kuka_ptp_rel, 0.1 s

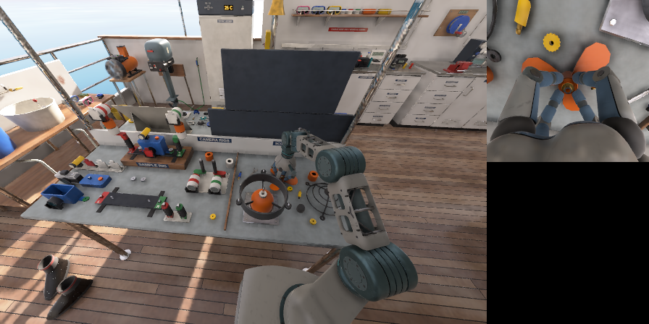R joints 49 -70 52 66 0 62 -42, 634 59 38, 0 0 -100, 44 90 0, 30, tips 0 -25 157, 25 0 157, 0 25 157, -25 0 157. Torso joints 581. Base. Head 9 45. Camera 20 176 736, 70 11 -71, 16 -99 0

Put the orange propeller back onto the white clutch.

PTP_REL {A1 -0.09, A2 0.09, A3 -0.89, A4 0.04, A5 0.01, A6 0.84, A7 -0.01}
GRIP(15.4)
